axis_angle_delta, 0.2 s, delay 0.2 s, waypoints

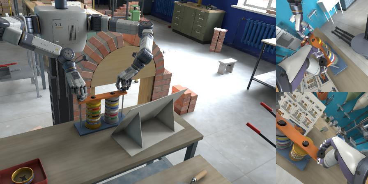R 540 -59 217, 0 1 -100, 99 17 0, 26, tips 15 26 124, 24 66 125, 7 67 125, -10 43 56, -22 42 51. L 541 201 217, 0 0 -100, 14 99 0, 26, tips 16 -26 124, 23 -67 125, 6 -66 125, -10 -43 56, -22 -42 51. Base. Camera 1555 -395 856, -72 50 -49, 52 85 10

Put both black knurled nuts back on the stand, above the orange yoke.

right position: 0.0 0.0 -0.2; rotation: -0.01 0.01 -1.00 58.5; gripper: 1.2; thumb: 0.2 1.7 -0.5; index: -0.2 -0.9 -0.2; middle: 0.0 -0.9 -0.3; ring: 0.0 0.0 0.0; little: 0.1 -0.1 0.1
left position: -0.1 0.0 -0.2; rotation: 0.00 0.01 -1.00 58.7; gripper: 1.1; thumb: 0.1 -1.7 -0.5; index: -0.1 1.0 -0.2; middle: 0.0 0.6 -0.2; ring: 0.0 0.1 0.0; little: 0.0 0.0 0.0
base: 0.0 0.0 0.0
